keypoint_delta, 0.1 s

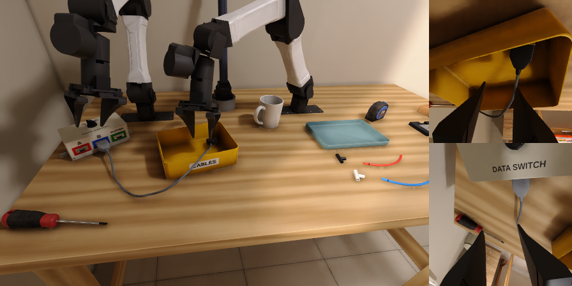R -306 280 467, -10 91 -40, 70 35 63, 52. L -30 343 510, -7 89 -44, 98 -2 -20, 46. Camera 407, 1 59 81, 100 -2 0

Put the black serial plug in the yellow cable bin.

R500500500500499499500499500 L505455503492499496492495496
